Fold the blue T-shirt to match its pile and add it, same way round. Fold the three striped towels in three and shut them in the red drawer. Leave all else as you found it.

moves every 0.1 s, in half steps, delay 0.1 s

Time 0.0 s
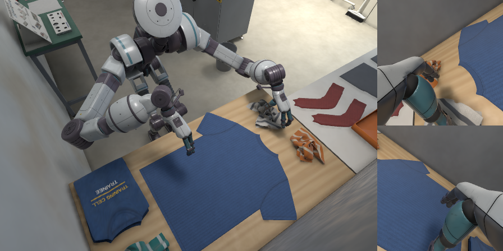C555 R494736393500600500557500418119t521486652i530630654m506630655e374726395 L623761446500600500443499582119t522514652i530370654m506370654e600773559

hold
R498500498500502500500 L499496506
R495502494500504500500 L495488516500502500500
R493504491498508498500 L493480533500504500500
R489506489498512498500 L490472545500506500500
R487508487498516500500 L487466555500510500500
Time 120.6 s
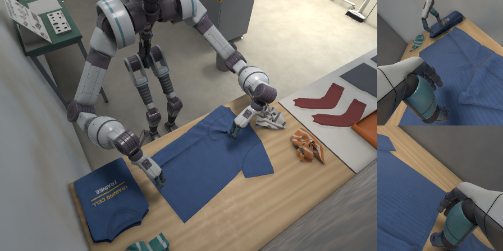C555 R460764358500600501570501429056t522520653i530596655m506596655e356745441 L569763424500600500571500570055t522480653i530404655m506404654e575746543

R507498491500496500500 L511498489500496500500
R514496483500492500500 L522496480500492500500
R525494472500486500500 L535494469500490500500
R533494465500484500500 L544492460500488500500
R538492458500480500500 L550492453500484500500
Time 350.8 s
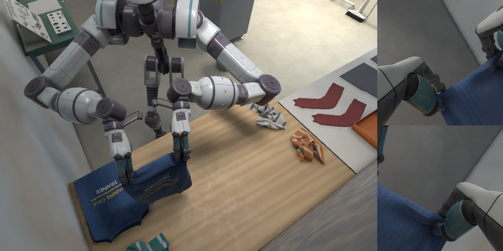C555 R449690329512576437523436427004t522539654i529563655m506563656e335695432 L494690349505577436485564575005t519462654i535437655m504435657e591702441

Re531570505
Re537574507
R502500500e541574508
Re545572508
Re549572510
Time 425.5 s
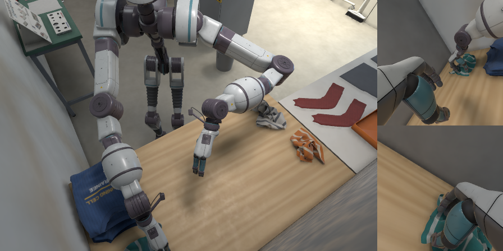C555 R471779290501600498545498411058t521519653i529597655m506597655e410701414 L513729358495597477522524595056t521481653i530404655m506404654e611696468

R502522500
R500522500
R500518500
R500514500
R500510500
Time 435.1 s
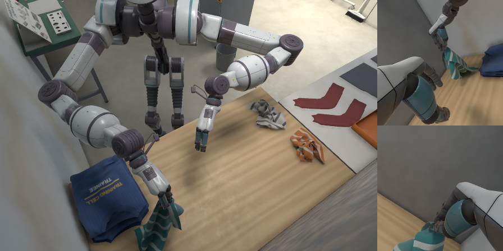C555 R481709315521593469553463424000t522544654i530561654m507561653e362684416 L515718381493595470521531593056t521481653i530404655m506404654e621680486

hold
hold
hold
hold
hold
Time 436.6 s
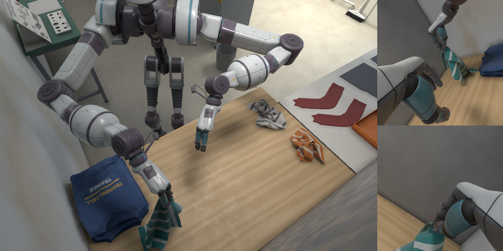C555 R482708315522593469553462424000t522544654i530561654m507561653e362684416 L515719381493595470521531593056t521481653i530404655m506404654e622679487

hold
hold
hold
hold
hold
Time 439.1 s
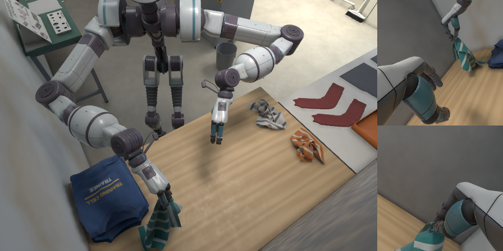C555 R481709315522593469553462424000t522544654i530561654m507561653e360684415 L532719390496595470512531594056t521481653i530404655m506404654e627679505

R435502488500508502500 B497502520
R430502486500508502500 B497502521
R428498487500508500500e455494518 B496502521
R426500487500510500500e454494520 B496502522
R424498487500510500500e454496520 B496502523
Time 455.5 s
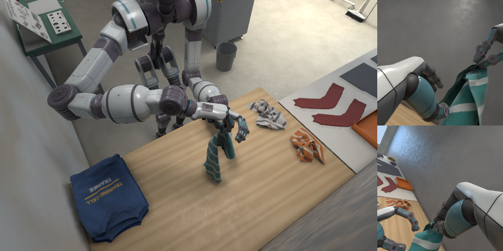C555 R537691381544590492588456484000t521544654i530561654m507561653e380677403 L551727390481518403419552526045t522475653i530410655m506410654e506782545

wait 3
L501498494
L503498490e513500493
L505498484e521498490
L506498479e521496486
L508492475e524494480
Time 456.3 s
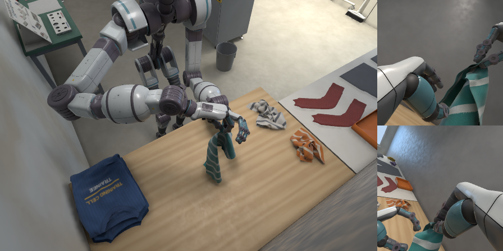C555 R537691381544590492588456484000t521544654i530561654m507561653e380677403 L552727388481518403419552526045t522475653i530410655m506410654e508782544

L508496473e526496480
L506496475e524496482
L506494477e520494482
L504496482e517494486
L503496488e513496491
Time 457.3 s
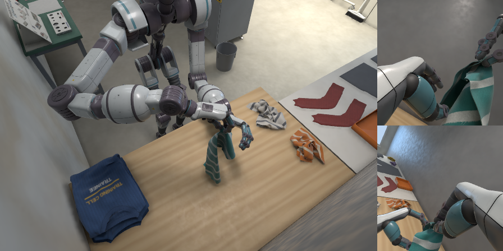C555 R537691381544590492588456484000t521544654i530561654m507561653e380677403 L554725380481518403419552526045t522475653i530410655m506410654e516780537

hold
hold
hold
hold
hold
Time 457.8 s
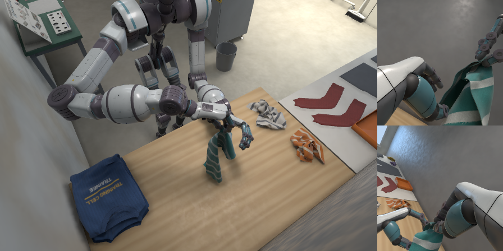C555 R537691381544590492588456484000t521544654i530561654m507561653e380677403 L554725380481518403419552526045t522475653i530410655m506410654e516780537

hold
hold
hold
hold
hold
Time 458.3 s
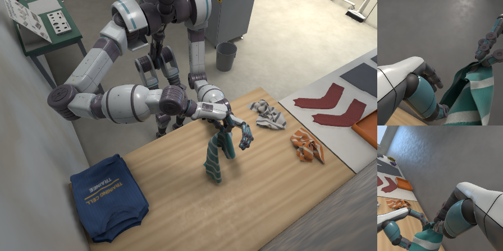C555 R537691381544590492588456484000t521544654i530561654m507561653e380677403 L554725380481518403419552526045t522475653i530410655m506410654e516780537

hold
hold
hold
Lt500497500i500502500m500502501
Lt500494500i500505500m500504501
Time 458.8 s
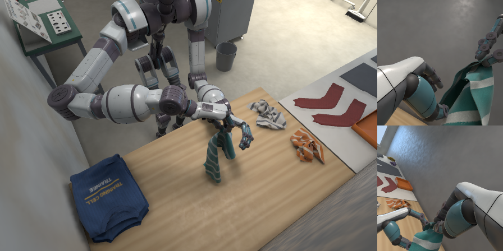C555 R537691381544590492588456484000t521544654i530561654m507561653e380677403 L554725380481518403419552526045t522475653i530410655m506410654e516780537

Lm500505500
Lt500495500i500505500m500506500
Lt500496500i500505500m500506500
Lt500496500i500505500m500505500
Lt500496500i500505500m500506500
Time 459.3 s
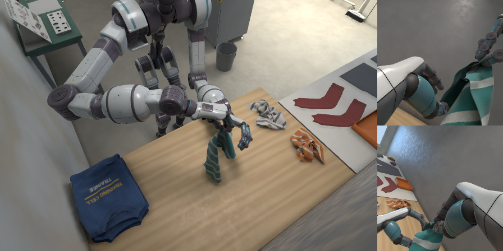C555 R537691381544590492588456484000t521544654i530561654m507561653e380677403 L554725380481518403419552526032t522468653i530416655m506416655e516780537

Lt500495500i500505500m500506500
Lt499495500i500505500m500506500
Lt499495500i500505500m500506500
Lt500495500i500505500m500506500
Lt500495500i500505500m500506500
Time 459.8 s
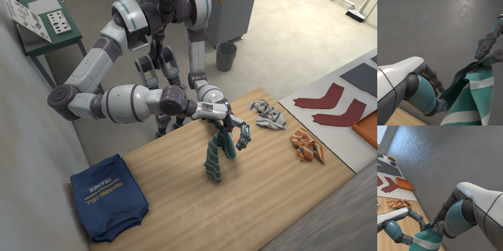C555 R537691381544590492588456484000t521544654i530561654m507561653e380677403 L554725380481518403419552526016t521461654i530424655m506426655e516780537

Lt500495500i500505500m500506500
Lt500495500i500505500m500506500
Lt500494500i500506500m500506500
Lt500494500i500506500m500506500
Lt500494499i500506499m500504499
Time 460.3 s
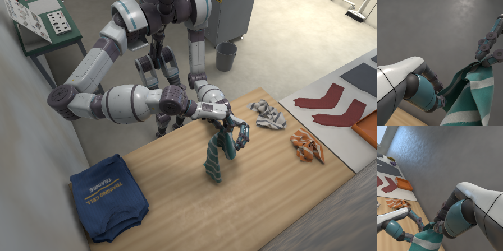C555 R537691381544590492588456484000t521544654i530561654m507561653e380677403 L554725380481518403419552526000t522453654i530432655m506435655e516780537

Lt500493499i500507499
Lt500489497i500507498m500504498
Lt502479493i499514495m501508497
Lt503469487i499520491m501511494
Lt503467486i498522490m501511494
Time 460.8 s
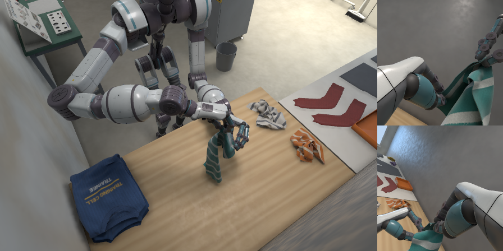C555 R537691381544590492588456484000t521544654i530561654m507561653e380677403 L554725380481518403419552526000t521452655i530434656m506438655e516780537

Li497520491
Li493516492
Li495517492
Rt504532487 Li500520491
hold
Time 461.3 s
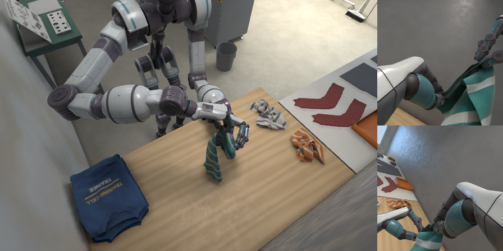C555 R537691381544590493588456484000t521544654i530561654m507560653e380678403 L554725380481517403419552526000t519450654i528436655m505439655e516780537

Li498519491
hold
hold
hold
hold
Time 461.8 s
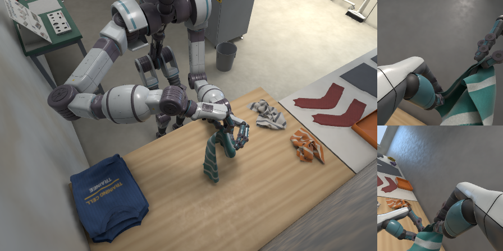C555 R537691381544590493588456484000t521544654i530561654m507560653e380678403 L554725380481517403419552526000t518450653i525435655m505439655e516780537

hold
hold
hold
hold
hold
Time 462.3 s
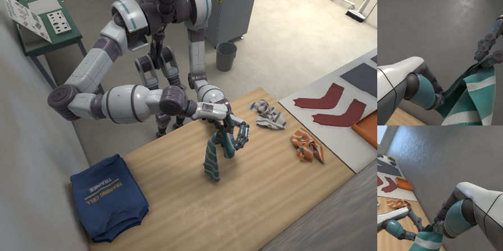C555 R537691381544590493588456484000t521544654i530561654m507560653e380678403 L554725380481517403419552526000t518450653i526435655m505439655e516780537

hold
hold
hold
hold
hold
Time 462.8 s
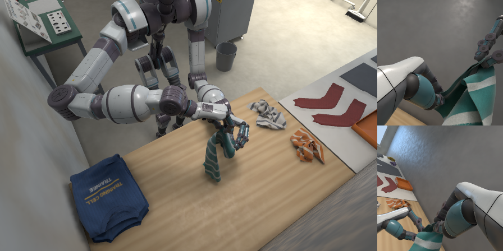C555 R537691381544590493588456484000t521544654i530561654m507560653e380678403 L554725380481517403419552526000t518450653i526435655m505439655e516780537

hold
hold
hold
hold
hold
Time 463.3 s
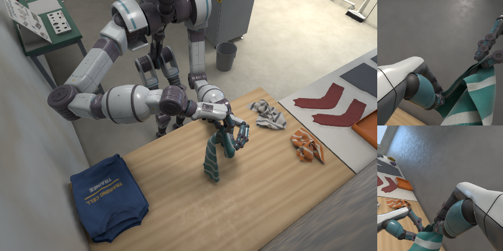C555 R537691381544590493588456484000t521544654i530561654m507560653e380678403 L554725380481517403419552526000t518450653i526435655m505439655e516780537

hold
hold
hold
hold
hold
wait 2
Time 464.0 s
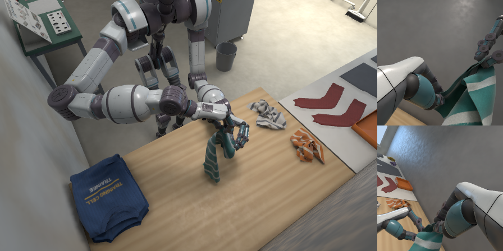C555 R537691381544590493588456484000t521544654i530561654m507560653e380678403 L554725380481517403419552526000t518450653i526435655m505439655e516780537

hold
hold
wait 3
L504500504502500496500
R500498500498498500500 L509494509505498491500e533500511
L514488517509496485500e556500517
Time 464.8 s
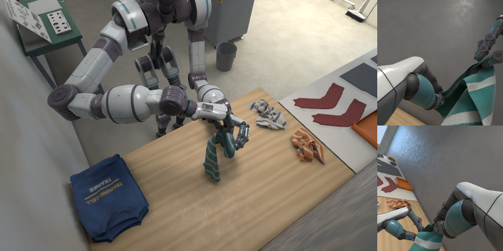C555 R537691381544590493588456484000t521544654i530561654m507560653e380678403 L554725380481518403419553526000t518450653i526435655m505439655e517780537

R500500502500498502500 L516482523510496481500
R498502502500498502500 L518480524512496477500
R500500500500496500500 L518476524514496475500
R500502498 L516474525514496475500
R500504498500496500500 L514474525514496475500
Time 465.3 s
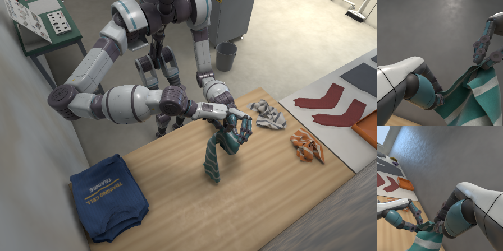C555 R537691382543590493589456486000t521544654i530561654m507560653e380677402 L558720385489530405428564528000t518450654i526435655m505438655e532779542

R500504500e498494500 L512474523514498475500e594480517
R500504500500498500500 L510474521514498475500e608472516
R500504500502496500500 L512472521516496476500e595470509
R500508500504496500500 L508474521516494476500e570472502
R498506498504496498500 L506472518518494476500e548478494
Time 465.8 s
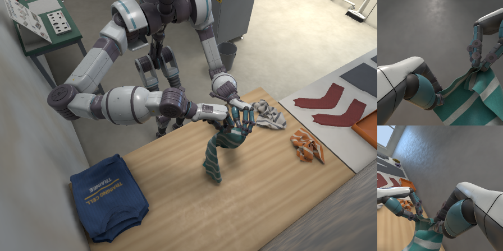C555 R538692382544590495589456489000t521544654i530561654m507560653e380677402 L562714392500543410443574535000t518450653i526435655m505438655e554774545

R496506500504494498500 L504474518518494478500
R496508500502494498500 L504472518518494478500
R498508502502496498500 L506474518518494476500
R498510502504496498500 L506472518518494476500
R496510502504496498500 L503474516518494478500
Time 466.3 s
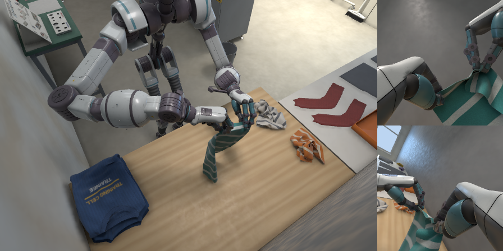C555 R537694382545589499589455491000t521544654i530561654m507560653e379679403 L564707397516555418457579544000t518450653i526435655m505438655e565768543

R496512500504494498500 L499472514518494478500
R496512502 L497470512518492478500
R496514502504496500500 L497468512518492478500
R496512504504494500500 L497466510518494478500e537462462
R498516504508492497500 L495460511515496487500e530462459
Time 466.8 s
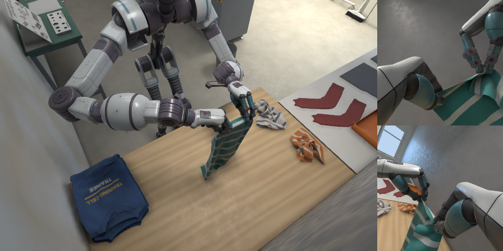C555 R536697383547588504588453494000t521544654i530561654m507560653e379681404 L565700401532562429470578555000t518450653i526435655m505438655e574760536

R501518506512490497500 L491452509512498497500e518464454
R505520510514488497500 L486446505509500505500e507468447
R509520513514486497500 L486446503507500507500e503470445
R513524515514488497500 L486452501505500508500e499474448
R513518511512490497500 L486452501503500508500e496472452
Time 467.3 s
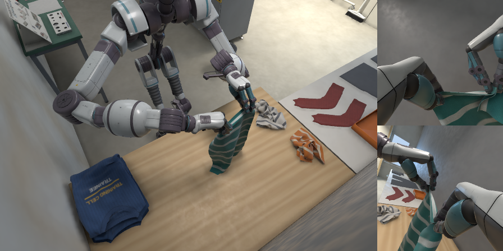C555 R537702386548586517587451498000t521544654i530561654m507560653e381687404 L562688403535568435471573562000t518450653i526435655m505438655e579752524

R509516511508492497500 L488462501503500506500
R505512508504496500500 L492470501
R502510504502498500500 L496484502500500502500
hold
L502496502
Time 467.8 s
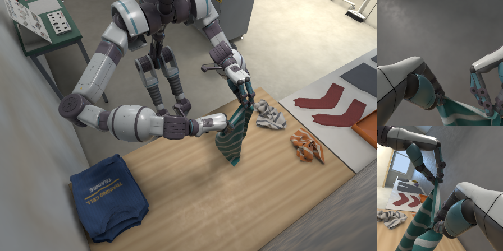C555 R540704389549583525586449499000t521545654i530561654m507560653e384692403 L559681403532571437469571563000t519451654i526435655m506439655e578747516

hold
hold
hold
hold
hold
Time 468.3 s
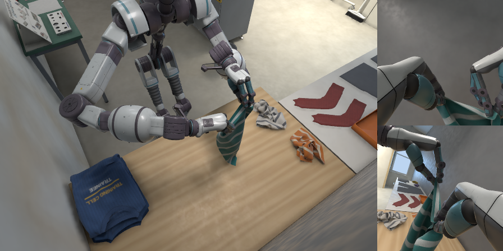C555 R540704389549583526586449499000t521545654i530561654m507560653e384692403 L559681403532571437468571563000t519452654i526436655m506439655e578747516

hold
hold
hold
hold
hold
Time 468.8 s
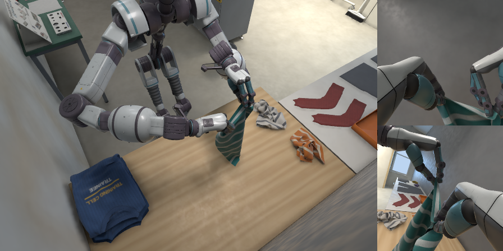C555 R540704389549583526586449499000t521545654i530561654m507560653e384692403 L559681403532571437468571563000t519452654i526436655m506439655e578747516

hold
hold
hold
hold
hold
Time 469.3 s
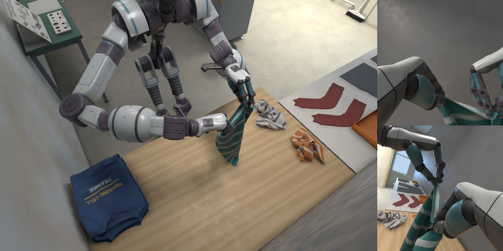C555 R540704389549583526586449499000t521545654i530561654m507560653e384692403 L559681403532571437468571563000t519452654i526436655m506439655e578747516

Rt504528489i499484493m500497498
Rt502512495i500500499m499509501
Rt501490499i499521501m499521502 L502496502500500500500
R498506500t500479500i497524500m500524501
Rt501473501i498525498
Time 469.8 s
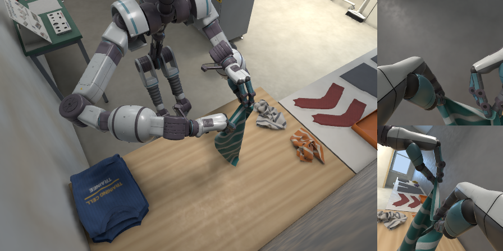C555 R540704389549583526586449499000t521548652i532568655m506569654e384692403 L559680403532571437468571563000t519452654i526435655m506439655e578747516

Rt500486501i499514499m500512500
Rt500496500
L500500500
hold
Ri500499500
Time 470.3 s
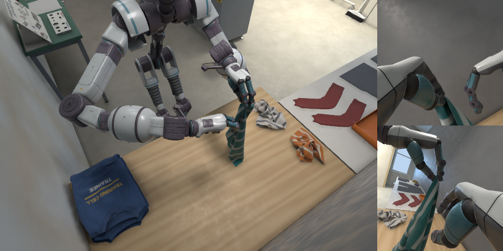C555 R540705389549583525586449499046t522525653i530591654m506590654e384692403 L559680403532571437468571563000t519452654i526435655m506439655e578747516

hold
hold
hold
hold
R496498498
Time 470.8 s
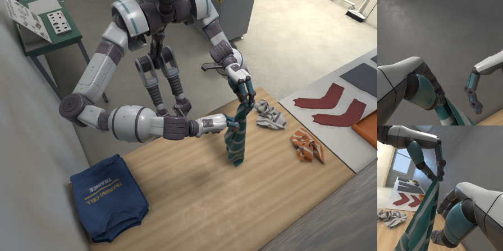C555 R540705389549583525586450499045t522525653i530590654m506591654e384692403 L559680403532571437468571563000t519452654i525435655m506439655e578747516

R487494495
R477488490
R464482485
R456482484502504498500e463486511
R450490482505510493500e446488521
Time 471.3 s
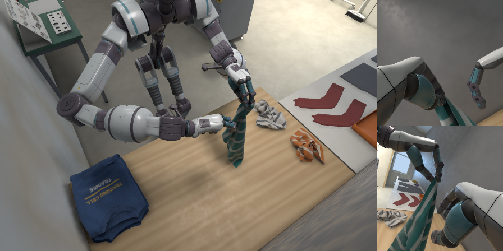C555 R535702387549583525586450499045t522525653i530590654m506591654e381691405 L559680403532571437468571563000t519452654i525435655m506439655e578747516

R448498483507518489500
R448502483511522487500
R451504486511524485500
R453504486511524485500
R455506488511524485500
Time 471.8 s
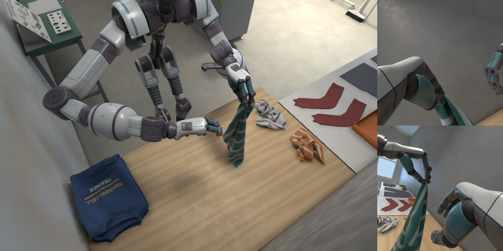C555 R522701382560577522580442482045t522525653i530590654m506591654e364689412 L559680403532571437468571563000t519452654i525435655m506439655e578747516

R457506488511524485500
R457508490511524485500
R459508492511524485500
R463510493511522485500
R469512495509520487500
